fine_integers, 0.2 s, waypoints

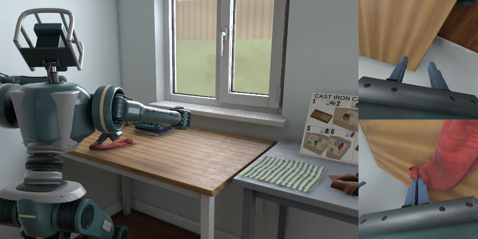R 368 -11 801, 14 69 -71, -13 -69 -71, 3. L 431 254 885, 8 26 -96, -96 27 -1, 47. Base. Camera -1077 -688 1291, 95 18 -24, 18 -98 -1
36822,-1070,80084,-23454,2223,-1038,317,43058,25401,88492,-17618,23195,2316,4688,0,0,0

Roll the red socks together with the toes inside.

36660,-1361,79765,-23236,2203,-1045,344,43073,25421,88503,-17616,23195,2320,4688,9,-12,1
